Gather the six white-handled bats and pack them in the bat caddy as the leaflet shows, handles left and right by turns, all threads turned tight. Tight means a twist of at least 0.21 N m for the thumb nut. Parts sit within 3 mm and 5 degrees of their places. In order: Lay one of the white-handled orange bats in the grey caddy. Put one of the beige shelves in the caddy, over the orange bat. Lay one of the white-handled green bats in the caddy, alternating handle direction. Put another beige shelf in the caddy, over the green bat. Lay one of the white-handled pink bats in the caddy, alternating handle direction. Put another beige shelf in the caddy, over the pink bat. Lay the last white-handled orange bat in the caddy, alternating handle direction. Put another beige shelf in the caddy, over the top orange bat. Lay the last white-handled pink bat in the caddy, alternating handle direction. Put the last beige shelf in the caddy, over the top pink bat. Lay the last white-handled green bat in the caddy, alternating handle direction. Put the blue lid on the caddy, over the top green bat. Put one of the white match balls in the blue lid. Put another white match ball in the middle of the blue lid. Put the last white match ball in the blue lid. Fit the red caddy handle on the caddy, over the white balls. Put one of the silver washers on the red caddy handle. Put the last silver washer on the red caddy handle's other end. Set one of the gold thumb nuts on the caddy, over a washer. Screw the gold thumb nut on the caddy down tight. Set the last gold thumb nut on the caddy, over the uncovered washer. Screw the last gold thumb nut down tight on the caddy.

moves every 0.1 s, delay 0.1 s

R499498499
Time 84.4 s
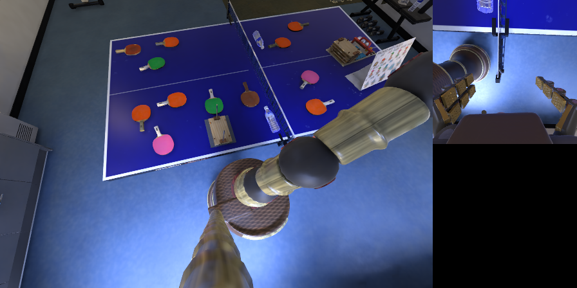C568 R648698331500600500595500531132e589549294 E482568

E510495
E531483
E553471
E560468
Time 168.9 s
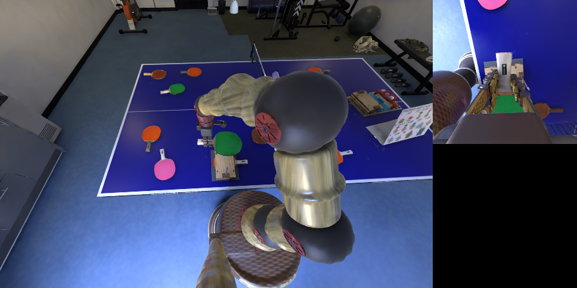C560 R488678353500600500499500600029e529541283 E497560

R500498492500497499500
R500497496
hold
hold
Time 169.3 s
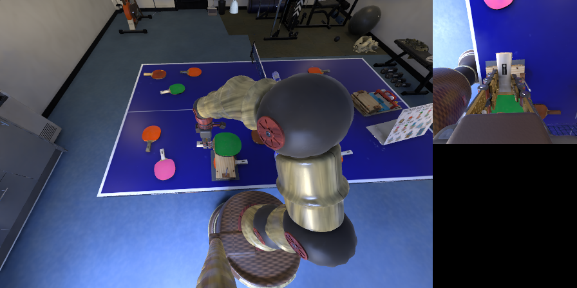C560 R487678350500600500495500600029e529541281 E497560

hold
R501501499
R501506499500500499500
R501512499500500498500
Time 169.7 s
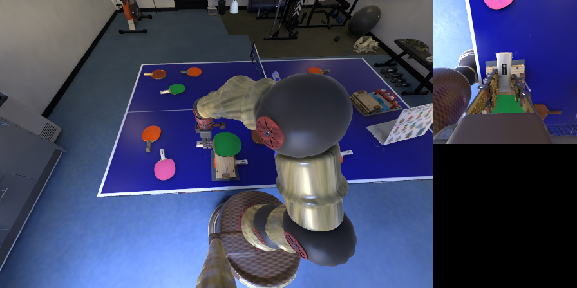C560 R487679350500600500495500600029e529541281 E497560

R501517499
R501523499501499497500
R502529499501499497500
R501535498500500497500
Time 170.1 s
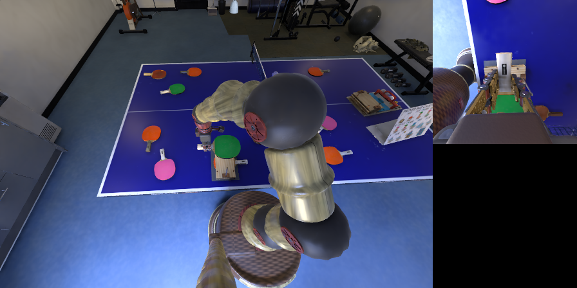C560 R487688350504600500494500600029e525544286 E497560

R501539498500500498500
R501540499501500498500
R502540499
R502541498
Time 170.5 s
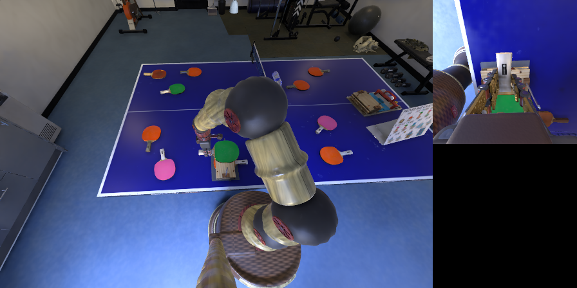C560 R487706350507600500494501600029e519552295 E497560

R502541499
R501540500
R501539499
R501535499
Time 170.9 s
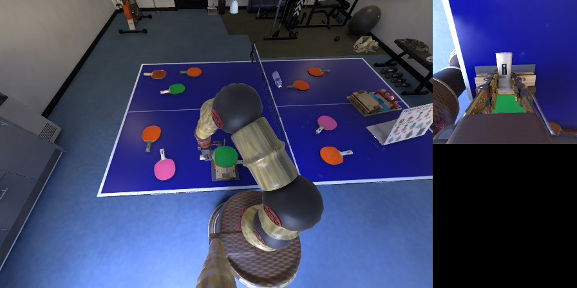C560 R487725350507600500494500600029e512563305 E497560

R502530498
R501523499
R501517499
R501511499
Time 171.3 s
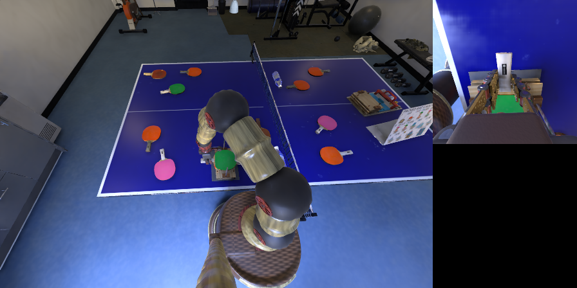C560 R488738350507600500494500600029e508573311 E497560

R501507499
hold
R501499499
hold
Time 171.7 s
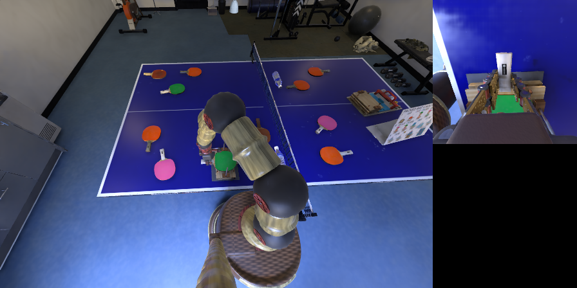C560 R488741350506600501494500600029e507576313 E497560

hold
R501500499
R501503499
R501506499500499499500
R501507499
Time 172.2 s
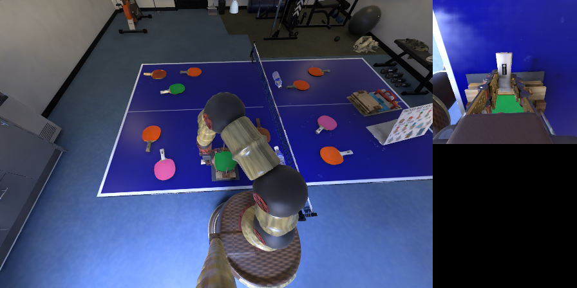C560 R488742350507600500494500600029e506577314 E497560

R501506499
R501504499
R501503499
R501502499
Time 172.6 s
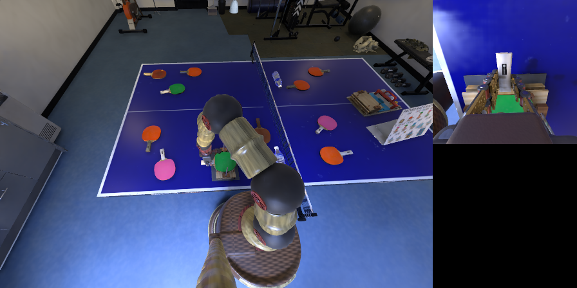C560 R488746350507600500493500600029e505579315 E497560

R501500499
hold
hold
R501499499501500501517
hold
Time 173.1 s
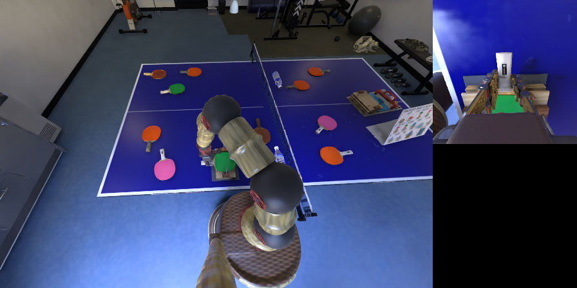C560 R488747350508600500493501600029e505580316 E497560

hold
hold
hold
hold
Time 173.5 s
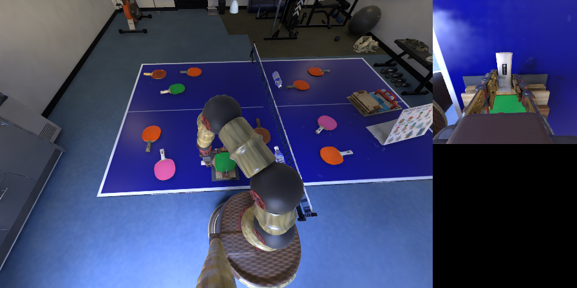C560 R488747350507600500493500600039e505580316 E497560

hold
hold
R501495499
R501489499
R500481499
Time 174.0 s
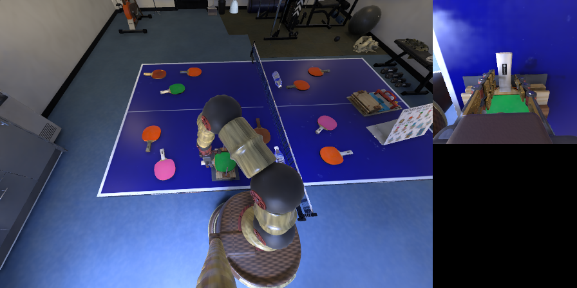C560 R488746350507600501493500600046e505580315 E497560

R500474499
R500466499
R500458499
R500451500
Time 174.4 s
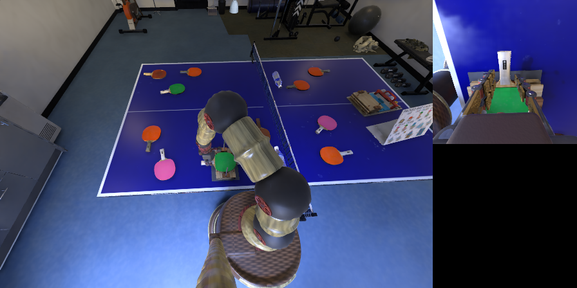C560 R487736349507600501493500600046e508572311 E497560

R501447499499500500500
R501445499
R501444499
R501444500
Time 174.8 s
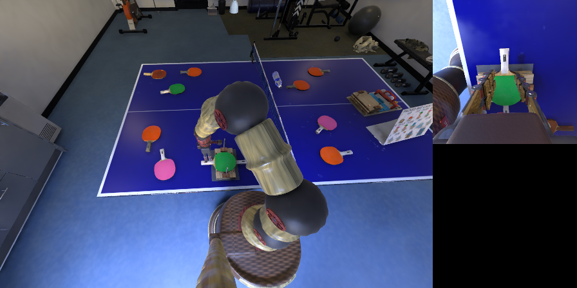C560 R487715350506600501493499600046e515558300 E497560

R502444501499502499500
R505449503499505499522
R508456507499510499500
R513467511499516499500
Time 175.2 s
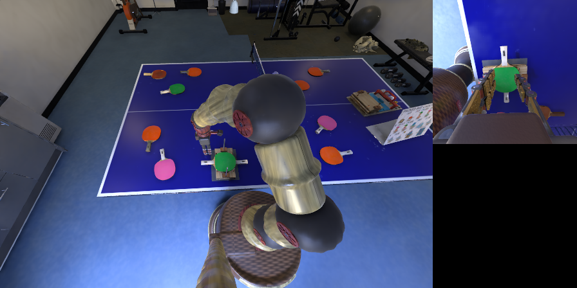C560 R488692351507600501496500600046e523546289 E497560

R518480516500522499500
R521490519500526498500
R523495521499529498500
R523497521499530498500
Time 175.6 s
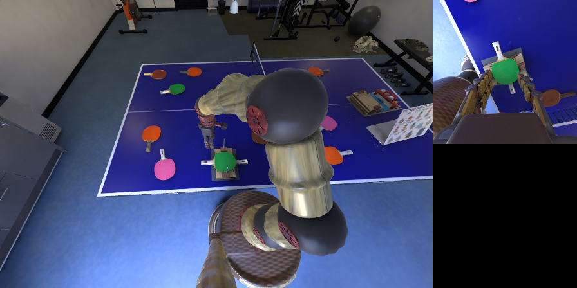C560 R494682357508600498526500596066e527544289 E497560

R524498521499530498500
R524498520499530498500
R523498520500530499500
R523497521500529499500
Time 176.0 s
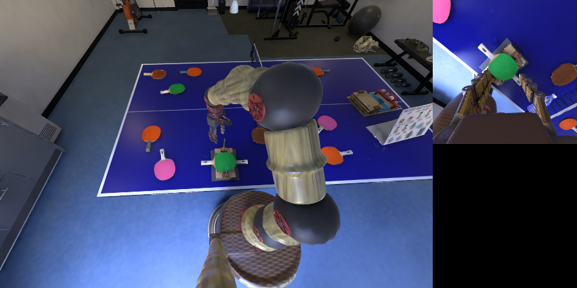C560 R504682367508599492566501575068e529546296 E497560

R523497521499529498500
R523498520499530499500
R523498520499530499500
R524497521499529499500
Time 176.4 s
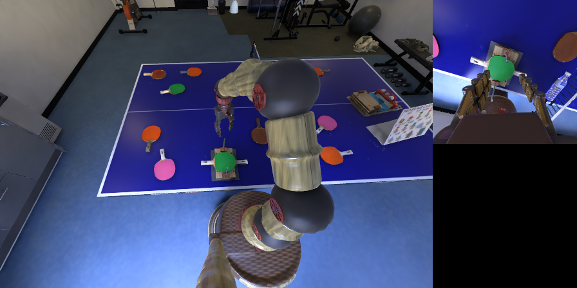C560 R513682376505599487592501538068e533549303 E497560

R523497521498529500500
R523498521499529500500
R523498520499530500500
R523497520499530500500
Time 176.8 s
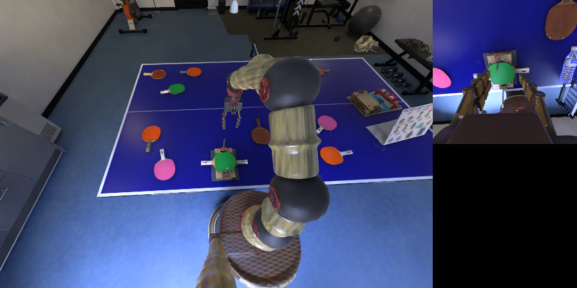C561 R523681385499599484600500495068e538553310 E497560

R523497520499529500500
R523498521499529500500
R523498521499530501500
R523498521499530501500
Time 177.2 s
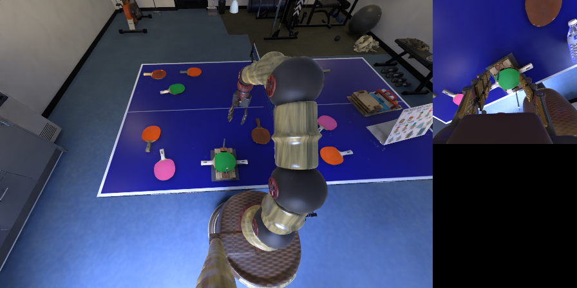C561 R532681395491598484587500451068e544556316 E497560

R523497521499529501500
R523498521500529501500
R523497521500529501500
R523497521500530501500
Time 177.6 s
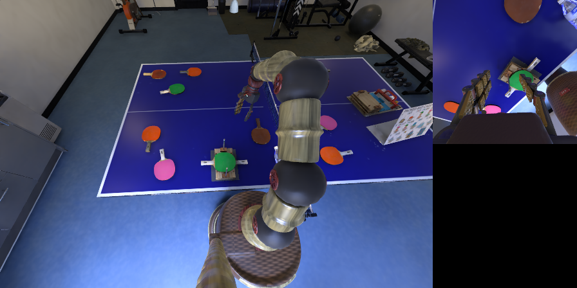C561 R542680404483598488558500418068e550560321 E497560

R523497522500530501500
R522498521500529502500
R523498521501529502500
R522498521501530502500
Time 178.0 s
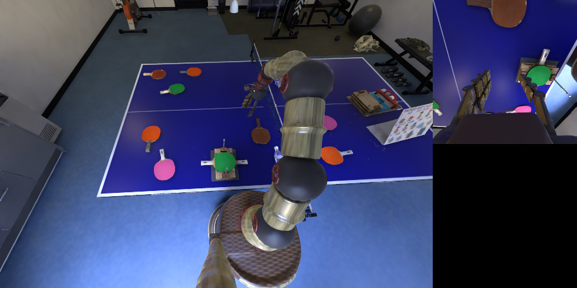C561 R551680414477597496516499401068e556563324 E497560

R522497521501530501500
R522497521501529501500
R522498521501529501500
R522498522501530501500
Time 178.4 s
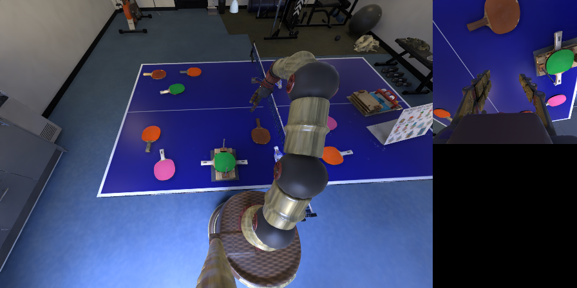C561 R561680424475597507472500404068e561565326 E497560

R523497522502530501500
R522497521502530501500
R522496521502530501500
R522496521502529501500
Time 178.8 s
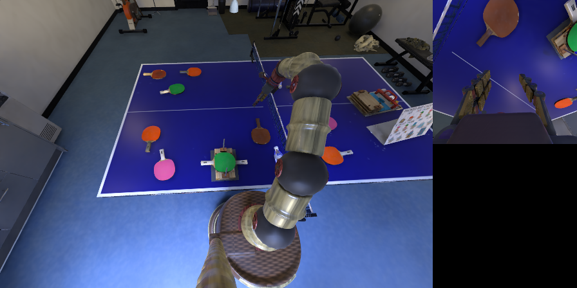C561 R570680434479596518432499426068e564567327 E497560

R521498520502528500500
R519498518502525500500
R515498514502521500500
R511498510501516499500
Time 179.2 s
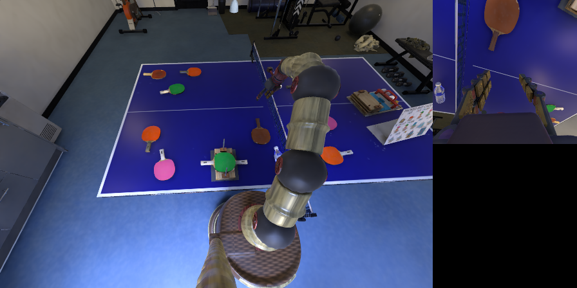C561 R580679443487595527408499460068e566569330 E497560

R507497506501511499500
R503497503501506500500
hold
hold
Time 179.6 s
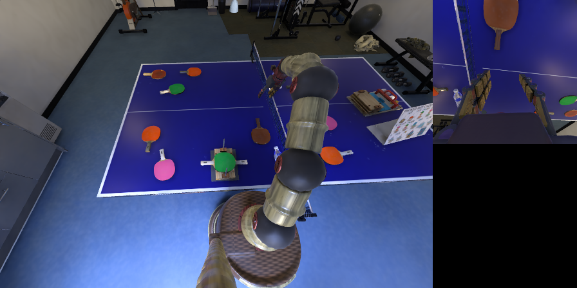C561 R584679447492595530403499477068e567571331 E497560

hold
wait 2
R497499498
hold
hold
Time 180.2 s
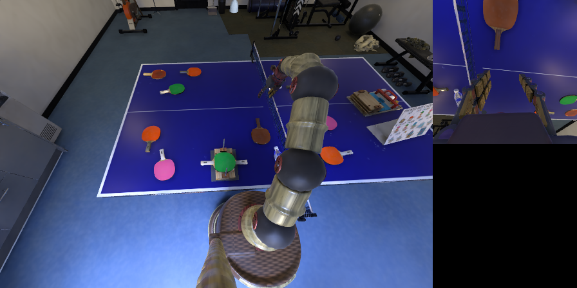C561 R583679447492595530403500477068e566571331 E497560

hold
B498499500
R499498499 B492495500
B483489500
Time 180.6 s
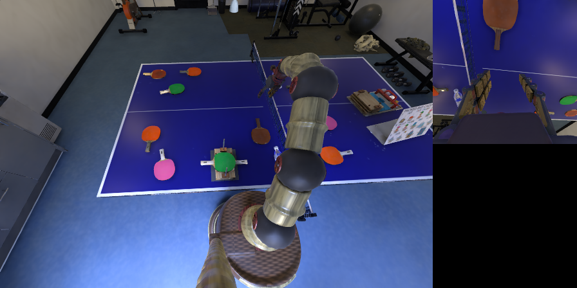C561 R583679446493595530403500477068e566570330 E497560

B472482500
B463476500
B456472500
B451470500
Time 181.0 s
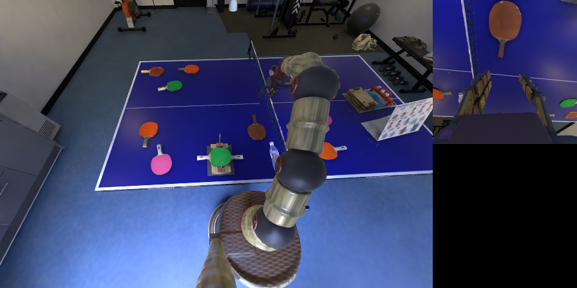C561 R584679445493595530403500477068e565569331 E497560

B449468501
B449468501
B452469500
B457472500
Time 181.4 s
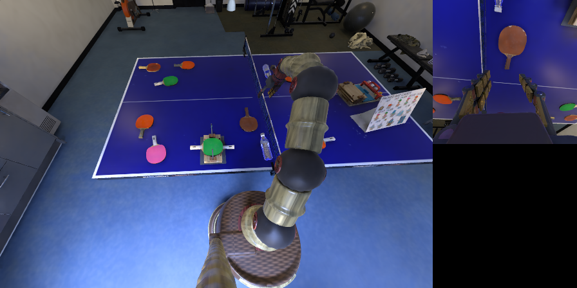C561 R583679447492595530403500477068e564570334 E497560

B464477500
B472483500
B482489500
B493494500
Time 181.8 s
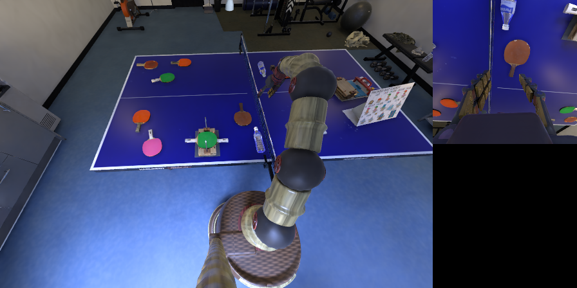C560 R582679448492595530403499477068e564571334 E497560

B497492500
B496482500
B493469500
B490460500
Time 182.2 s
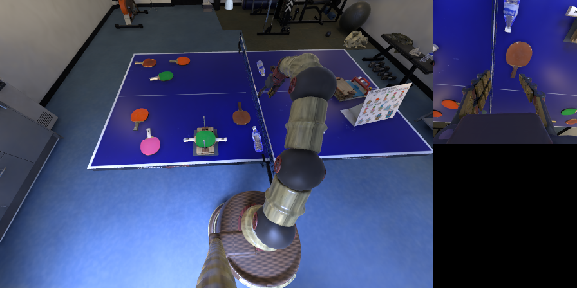C561 R584679446493595530403500477068e567571330 E497560

B488454500
B487451500
B488453500
B489458500
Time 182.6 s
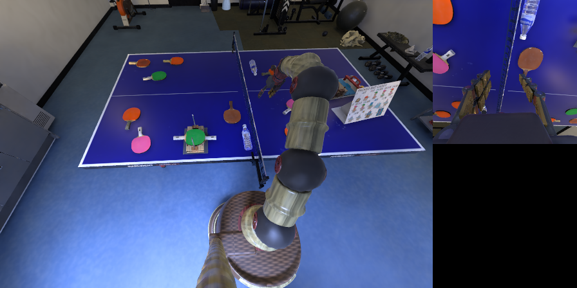C561 R583679447492595530403499477068e563570332 E497560

B491467500
B494478500
B498489500
B500490500
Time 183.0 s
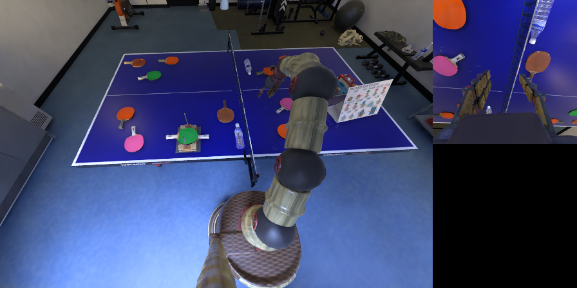C561 R581679447492595530403499477068e563571331 E497560

B500481500
B500468500
B500456500
B500447500
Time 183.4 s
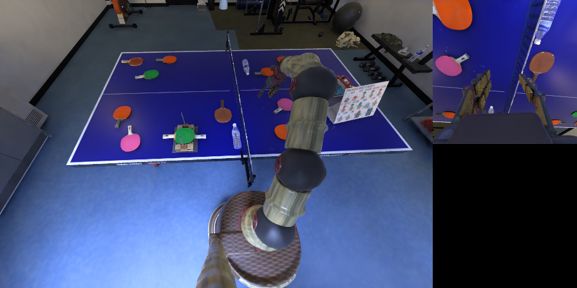C561 R585679447493595530403500477068e567570331 E497560

B500443500
B500442500
B500445500
B500452500
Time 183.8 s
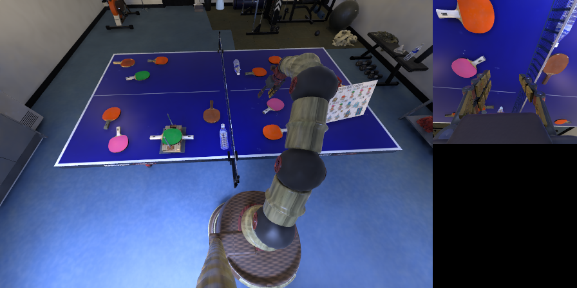C561 R583679447492595530403499477068e562571331 E497560

B500462500
B500474500
B500488499
B501494499
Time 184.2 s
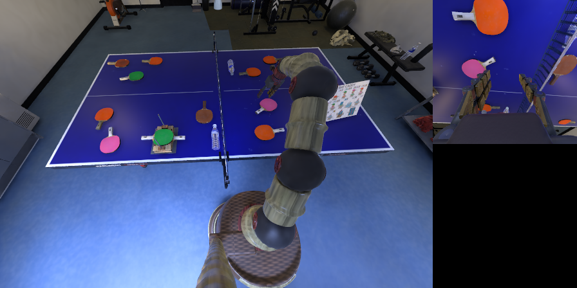C561 R581679447492595530403499477068e563571331 E497560

B503492500
B505485501
B506477500
B508470500
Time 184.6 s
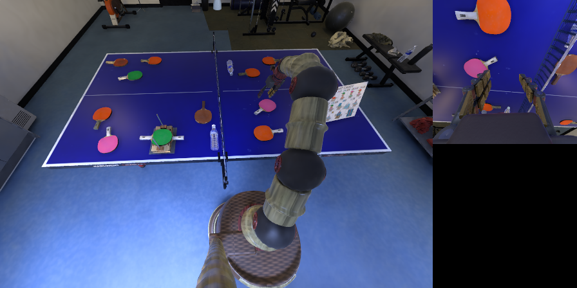C561 R584679447493595530403500477068e567570331 E497560

B510464500
B512458501
B514452501
B515447500
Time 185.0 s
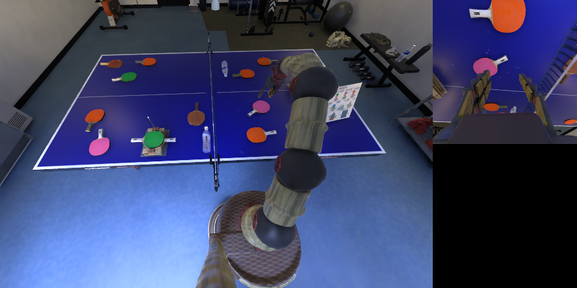C561 R583679447493595530403500477068e564571330 E497560

B516443500
B517439500
B518435500
B518432500
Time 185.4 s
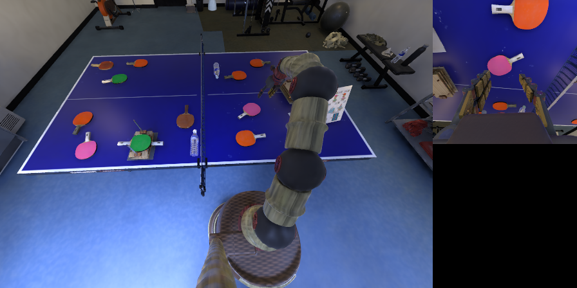C561 R583679447493595530403500477068e563571330 E497560

B519431500
B520430500
B519430500
B519431500
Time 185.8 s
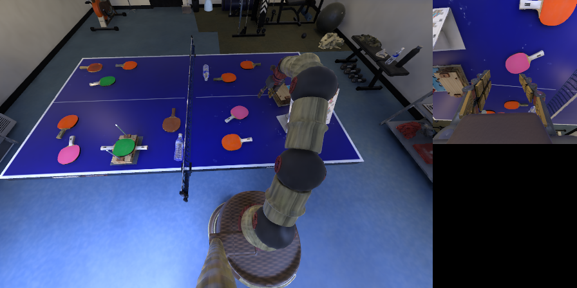C561 R583679447493595530403500477068e562571330 E497560

B519432500
B519433500
B518436501
B517440501
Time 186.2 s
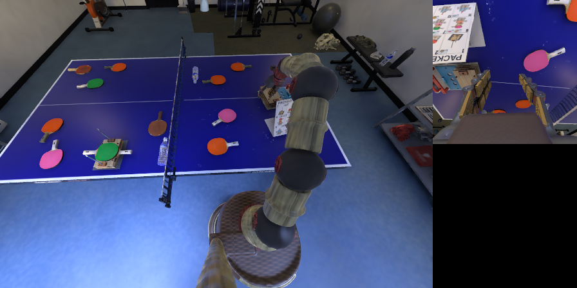C561 R583679447492595530403499477068e562571330 E497560

B515443500
B514448500
B513453500
B511459500
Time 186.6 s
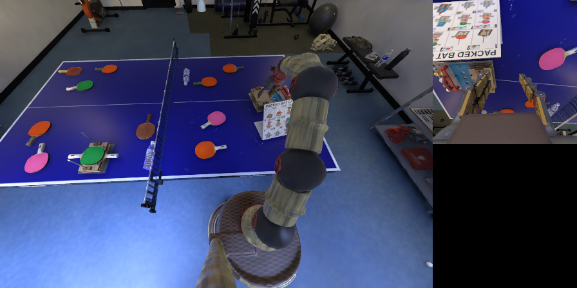C561 R582679446492595530403499477068e563570330 E497560

B510465500
B508472500
B506479500
B504485500
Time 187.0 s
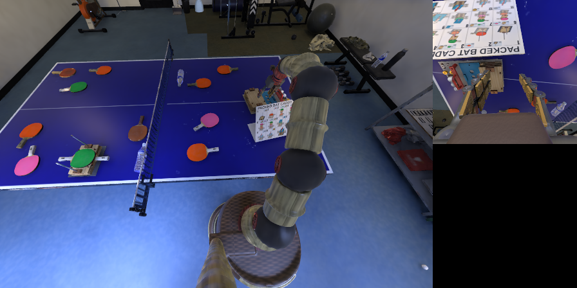C561 R582679446492595530403499477068e564570330 E497560

B502492500
hold
hold
hold
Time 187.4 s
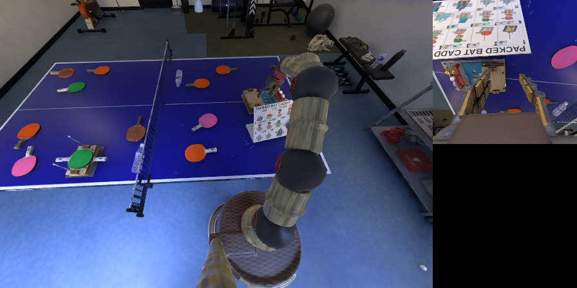C561 R582679446492595530403499477068e565570330 E497560

hold
hold
B502499500
B508497500
